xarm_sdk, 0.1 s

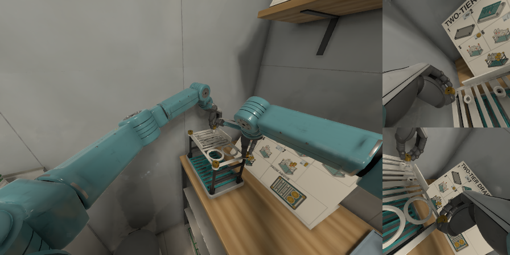R 621 87 185, 0 1 -100, 99 -16 0, 16, tips 15 29 124, 24 59 126, 6 61 125. L 747 281 185, 0 0 -100, -98 22 0, 16, tips 15 -31 124, 24 -62 125, 6 -63 125. Base. Head 34 29. Camera 186 51 508, 73 48 -49, 55 -83 0
right.set_servo_cartesian([620.8, 87.1, 185.2, -179.9, -0.6, 80.6])
right.set_gripper_position(140)
right.move_thumb(14.6, 29.3, 124.4)
right.move_index(24.1, 59.4, 126.1)
right.move_middle(5.5, 60.8, 125.3)
left.set_servo_cartesian([746.6, 280.5, 185.1, -179.9, 0.1, -102.7])
left.set_gripper_position(145)
left.move_thumb(15.3, -31.2, 124.2)
left.move_index(24.4, -62.3, 125.1)
left.move_middle(5.7, -63.1, 124.9)
base.move(0.0, 0.0, 0.0)
head.move(33.7, 29.3)

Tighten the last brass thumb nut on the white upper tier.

right.set_servo_cartesian([620.3, 86.7, 185.1, -179.8, -0.6, 76.3])
right.set_gripper_position(7)
right.move_thumb(16.9, 46.4, 119.2)
right.move_index(22.3, 47.6, 122.2)
right.move_middle(5.4, 51.6, 121.6)
left.set_servo_cartesian([747.0, 279.3, 185.1, -180.0, 0.2, -107.1])
left.set_gripper_position(16)
left.move_thumb(16.5, -49.3, 118.2)
left.move_index(22.9, -54.3, 122.6)
left.move_middle(5.6, -55.2, 121.7)
base.move(0.1, 0.1, 0.0)
